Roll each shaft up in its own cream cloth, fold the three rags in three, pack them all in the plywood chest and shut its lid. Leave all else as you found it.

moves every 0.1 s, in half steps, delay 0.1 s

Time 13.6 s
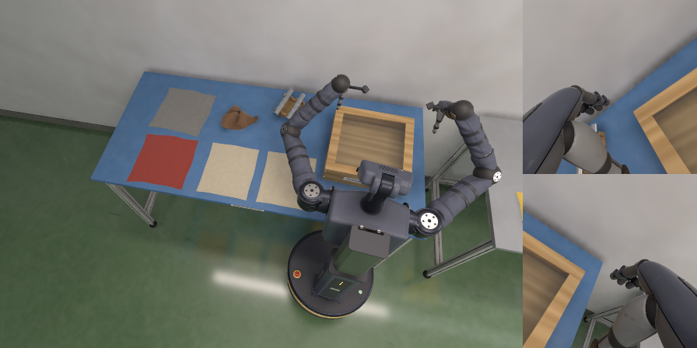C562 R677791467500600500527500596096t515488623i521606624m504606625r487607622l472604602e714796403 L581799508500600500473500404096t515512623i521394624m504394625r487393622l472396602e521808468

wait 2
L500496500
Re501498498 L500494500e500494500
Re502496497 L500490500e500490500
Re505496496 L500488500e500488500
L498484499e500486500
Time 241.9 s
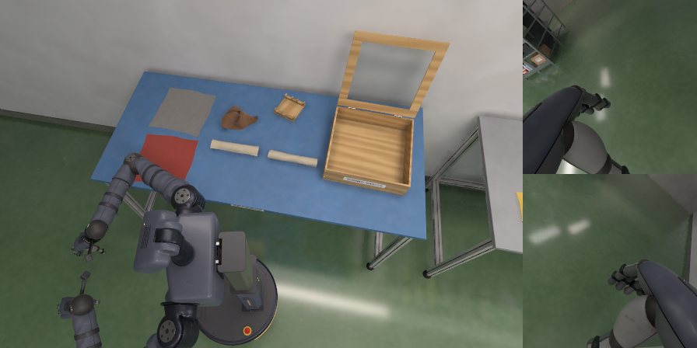C562 R308838337499599490400498495081t515499625i521595626m504595625r488594622l473595607e354798422 L310839287498600509600502504096t515512623i521399626m504393626r487393622l472395602e363812210

R500500503
B506500500
B514500499
B523500500
B531500501
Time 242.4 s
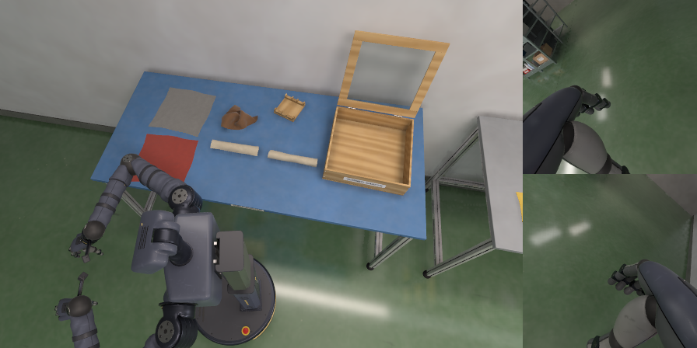C562 R302837336498599490400498494081t515499625i521595626m504595625r488594622l473595607e347798421 L305839286497600509600502505096t515512623i521399626m504393626r487393622l472395602e358812209

B540500502
B547500503
B553500502
B558500502
B562500502
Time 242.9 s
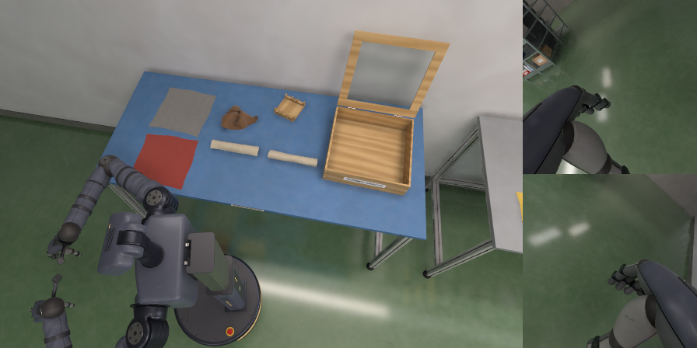C562 R275838334499599490400498494081t515499625i521595626m504595625r488594622l473595607e320798419 L278839284497600509600502505096t515512623i521399626m504393626r487393622l472395602e332812208

B566500502
B569500501
B570500501
B569500501
B568500501
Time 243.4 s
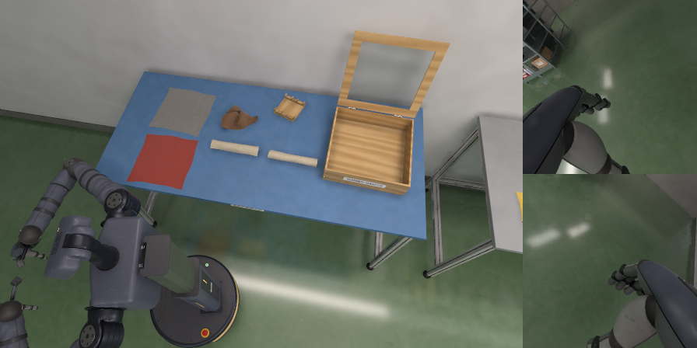C562 R238838331499599490400498494081t515499625i521595626m504595625r488594622l473595607e282798417 L240839282498600509600502506096t515512623i521399626m504393626r487393622l472395602e296812205

B566500501
B562500501
B557500501
B552500501
B546500501
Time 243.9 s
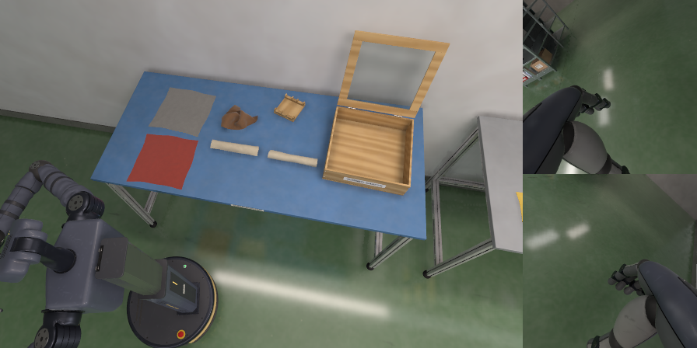C562 R204838329499599490400498493081t515499625i521595626m504595625r488594622l473595607e249798415 L207839279498600509600502506096t515512623i521399626m504393626r487393622l472395602e263812203

B539500501
B530500500
B522500500
B513500500
hold
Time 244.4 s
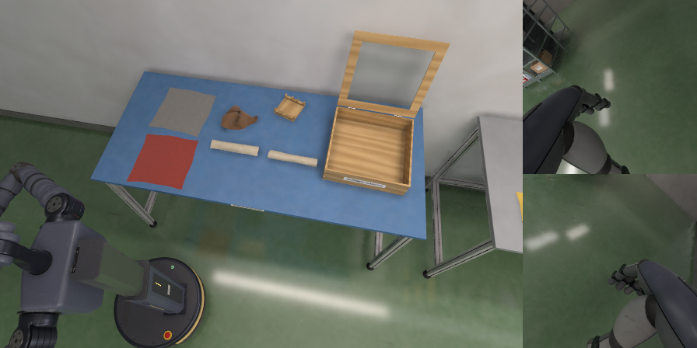C562 R189838327499599490400498493081t515499625i521595626m504595625r488594622l473595607e234798413 L192839278498600509600502507096t515512623i521399626m504393626r487393622l472395602e248812202

B501500495
B500500489
B501500483
B501500477
R499500502 L498500503 B501500471
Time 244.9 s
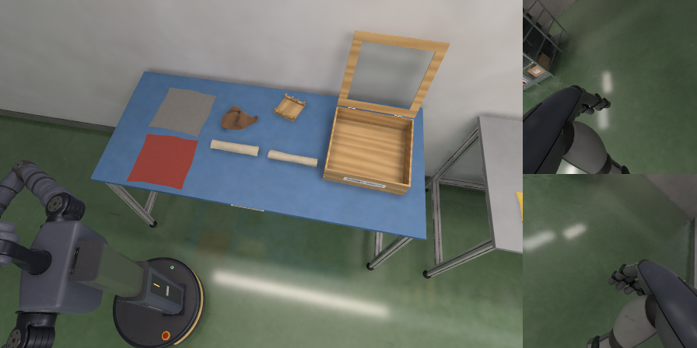C562 R190838333499599490400498497081t515499625i521595626m504595625r488594622l473595607e238798417 L191839283498600509600502502096t515512623i521399626m504393626r487393622l472395602e243812205

B501500466
R503498502500502500500 B502500461
B502500456
B503500451
L500500503500502500500 B503500446
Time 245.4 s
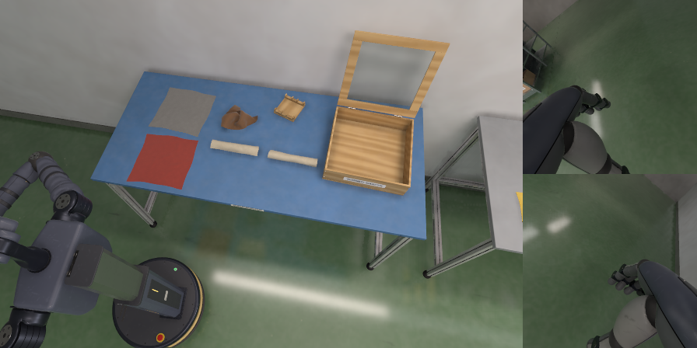C562 R194838353497599490401498514081t515499625i521595626m504595625r488594622l473595607e254798429 L187839304499600509599502487096t515512623i521399626m504393626r487393622l472395602e226812219

B503500441
R502500501 B503500437
B503500433
R502500501 B503500429
B504500426
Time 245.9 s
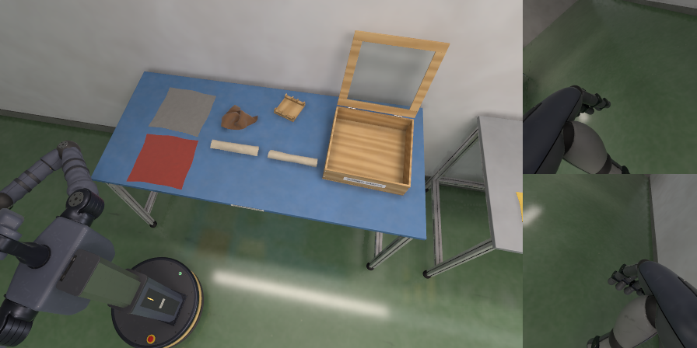C562 R207838383495599491407498537081t515499625i521595626m504595625r488594622l473595607e283798442 L188839337502600509593502462096t515512623i521399626m504393626r487393622l472395602e205812245

B504500423
B504500421
B504500419
B504500417
B504500416
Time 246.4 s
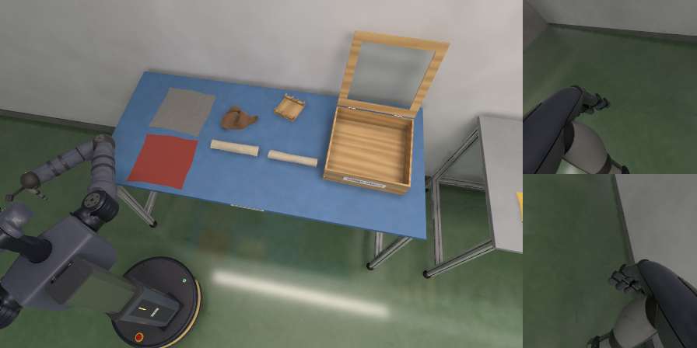C562 R232838415492599493423498564081t515499625i521595626m504595625r488594622l473595607e322798447 L200839376505600508577502436096t515512623i521399626m504393626r487393622l472395602e188812283

R502500501 B504500415
B504500415
B504500415
B504500416
B505500417
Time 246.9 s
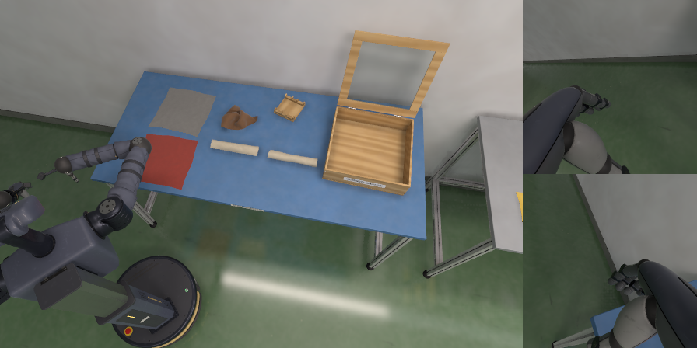C562 R267838438490599496447498585081t515499625i521595626m504595625r488594622l473595607e364798440 L225839412507600506553502415096t515512623i521399626m504393626r487393622l472395602e184812327

B505500418
B504500420
B503500422
B504500425
R500498497 B504500429
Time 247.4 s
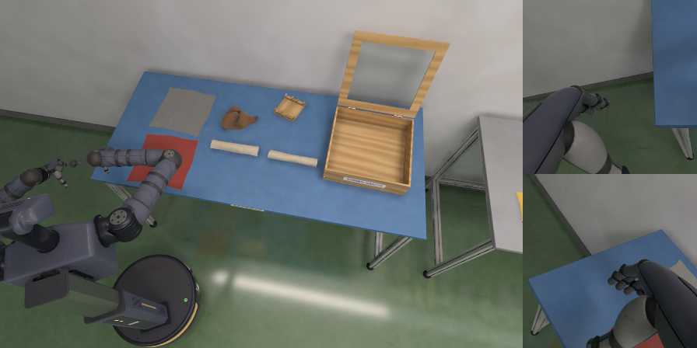C562 R305838448490599499475498597081t515499625i521595626m504595625r488594622l473595607e398798421 L257839436508600504525502403096t515512623i521399626m504393626r487393622l472395602e193812367

L500500500 B503500433
B503500437
B503500441
B503500445
B503500450
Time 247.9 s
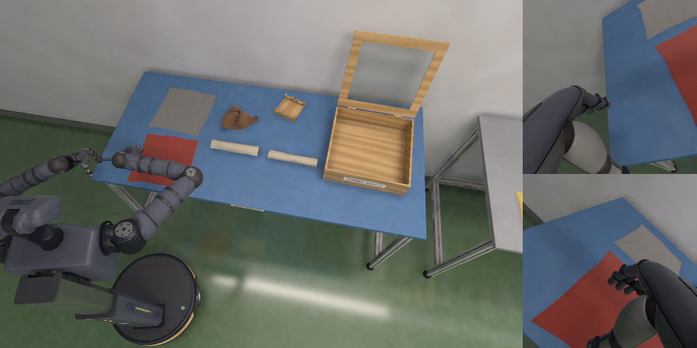C562 R336838448490599501498498600081t515499625i521595626m504595625r488594622l473595607e420798400 L287839447509600502501502400096t515512623i521399626m504393626r487393622l472395602e208812395

B503500455
R497500500 L497500500 B502500461
B502500467
B501500473
L498500499 B501500478
